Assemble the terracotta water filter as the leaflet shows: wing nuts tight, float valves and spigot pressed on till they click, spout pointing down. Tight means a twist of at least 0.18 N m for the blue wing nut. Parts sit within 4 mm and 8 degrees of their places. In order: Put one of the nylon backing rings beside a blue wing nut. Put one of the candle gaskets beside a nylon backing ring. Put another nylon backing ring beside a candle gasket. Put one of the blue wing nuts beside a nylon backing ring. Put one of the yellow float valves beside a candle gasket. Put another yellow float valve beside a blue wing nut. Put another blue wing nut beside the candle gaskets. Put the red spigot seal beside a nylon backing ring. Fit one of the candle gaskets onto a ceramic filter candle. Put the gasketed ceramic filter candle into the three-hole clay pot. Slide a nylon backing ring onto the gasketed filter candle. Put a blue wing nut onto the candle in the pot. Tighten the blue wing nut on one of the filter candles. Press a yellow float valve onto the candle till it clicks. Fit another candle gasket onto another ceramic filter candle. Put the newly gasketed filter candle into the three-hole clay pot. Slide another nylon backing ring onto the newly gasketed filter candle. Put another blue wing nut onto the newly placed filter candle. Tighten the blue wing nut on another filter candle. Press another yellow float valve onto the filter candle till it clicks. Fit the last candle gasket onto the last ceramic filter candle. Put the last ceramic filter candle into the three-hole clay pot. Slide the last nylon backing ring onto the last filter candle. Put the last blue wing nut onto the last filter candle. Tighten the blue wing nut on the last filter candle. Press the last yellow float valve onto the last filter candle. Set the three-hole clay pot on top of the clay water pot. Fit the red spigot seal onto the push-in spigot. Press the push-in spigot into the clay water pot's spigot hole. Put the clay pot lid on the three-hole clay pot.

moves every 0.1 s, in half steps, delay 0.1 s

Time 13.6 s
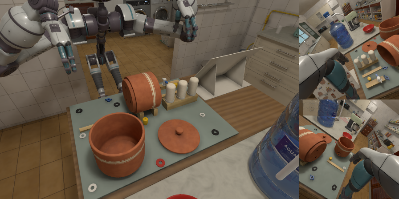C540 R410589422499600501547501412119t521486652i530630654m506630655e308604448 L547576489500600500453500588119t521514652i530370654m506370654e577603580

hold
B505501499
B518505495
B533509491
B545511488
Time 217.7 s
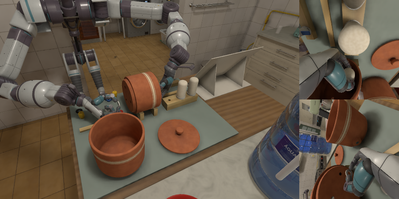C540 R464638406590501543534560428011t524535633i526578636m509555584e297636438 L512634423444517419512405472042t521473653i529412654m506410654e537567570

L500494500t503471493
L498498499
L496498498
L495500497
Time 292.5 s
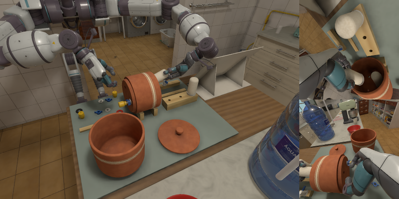C540 R458614424554576536527525407023t524528633i525588635m509554592e308584412 L522619446407517468505420440041t521472653i530412654m505410654e534556551

R475556492475486530500e514476493 L443532471493502528500
R477556493475486530500e519476493 L449532478493500534500
R477556493475488530500e520480494 L452528484492500536500e495566487
R477558493475488530500e523488498 L459520487494500526500e495562496
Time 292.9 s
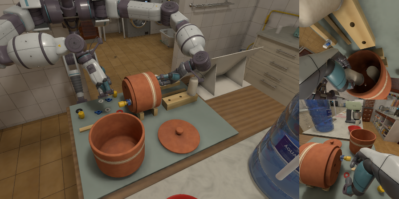C540 R452626422533591525532514406023t524528633i525588635m509554592e310579411 L511625440405498470520420443041t521472653i530412654m505410654e533563544

R477560493475488530500e526490497 L468510489496500514500e496546503
R478560496475488530500e529490498 L481498493e501522503
R476564495476488528500e528498498
R482560496477488525500e529500498
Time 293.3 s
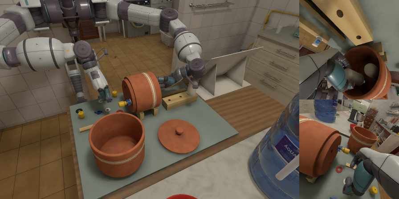C540 R446639420512599510538505408023t524528633i525588635m509554592e315577411 L505626438405489470527421445041t521472653i530412654m505410654e532573544

R486560498483492521500e527506499
R492552498490496513500e517512501
R496542500496498505500e505518503
R498524499e499514502
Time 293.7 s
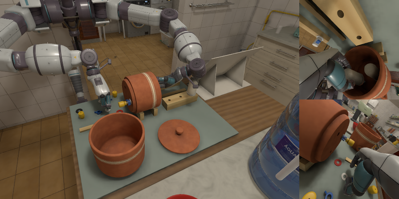C540 R443650419500600500543500410023t524528633i525588635m509554592e320579411 L505626438405489470527421445041t521472653i530412654m505410654e532573544

Re500506500
R500500500
hold
hold
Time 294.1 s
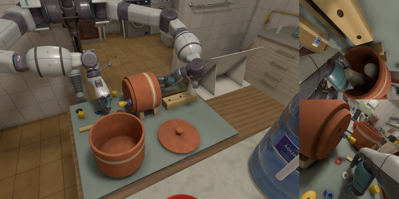C540 R443653419500600500543500410023t524528633i525588635m509554592e320580411 L505626438405489470527421445041t521472653i530412654m505410654e532573544

hold
R500502500
R500506500
R500510500
R500512500
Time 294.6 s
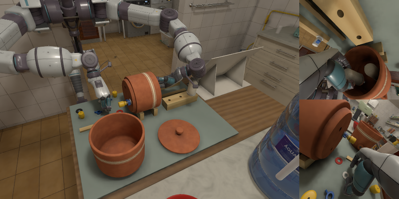C540 R443653419500600500543500410023t524528633i525588635m509554592e320581411 L505626438405489470527421445041t521472653i530412654m505410654e532573544

R500512500
R500512500
R500512500
R500512500
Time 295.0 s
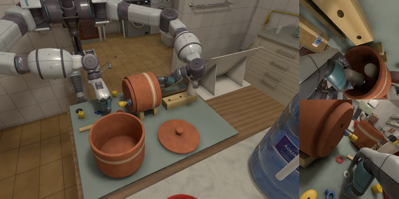C540 R443656419500600500543500410023t524528633i525588635m509554592e321582411 L505626438405489470527421445041t521472653i530412654m505410654e532573544

R500510500
R500510500
R500510500
R500510500
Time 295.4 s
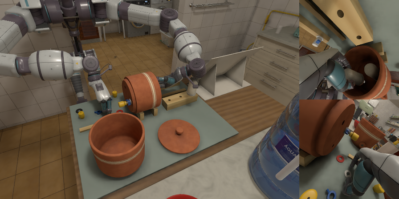C540 R443658419500600500543500410023t524528633i525588635m509554592e321584411 L505626438405489470527421445041t521472653i530412654m505410654e532573544

R500508500
R500506500
R500504500
R500504500
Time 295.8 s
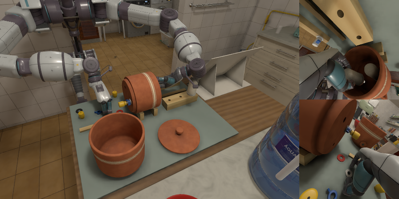C540 R443660419500600500543500410023t524528633i525588635m509554592e321585412 L505626438405489470527421445041t521472653i530412654m505410654e532573544

R500504500
R500504500
R500504500e503494499
R500506500
